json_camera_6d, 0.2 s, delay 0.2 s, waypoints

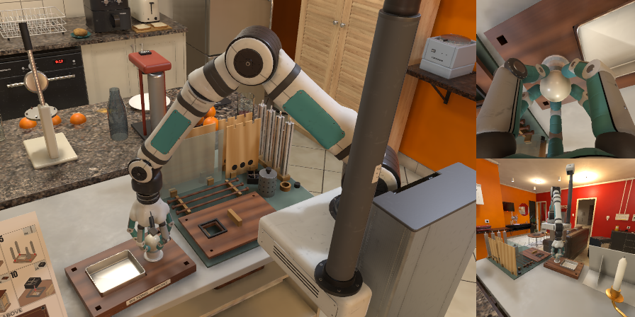R -240 230 1215, -4 85 53, -78 -36 51, 39, tips 0 -27 147, 26 -9 147, 16 22 146, -16 22 147, -26 -8 146. Base. Camera 935, 5 -85 -53
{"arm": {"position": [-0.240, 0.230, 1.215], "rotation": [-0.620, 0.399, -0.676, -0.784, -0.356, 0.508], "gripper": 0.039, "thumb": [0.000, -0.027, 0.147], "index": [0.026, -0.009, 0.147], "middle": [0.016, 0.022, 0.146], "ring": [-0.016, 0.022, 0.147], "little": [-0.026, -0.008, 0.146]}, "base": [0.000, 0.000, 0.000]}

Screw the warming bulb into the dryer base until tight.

{"arm": {"position": [-0.239, 0.230, 1.215], "rotation": [-0.996, 0.011, -0.091, -0.083, -0.524, 0.848], "gripper": 0.024, "thumb": [0.000, -0.012, 0.139], "index": [0.006, -0.002, 0.136], "middle": [0.004, 0.005, 0.137], "ring": [-0.003, 0.005, 0.136], "little": [-0.007, -0.003, 0.137]}, "base": [0.001, 0.000, 0.000]}
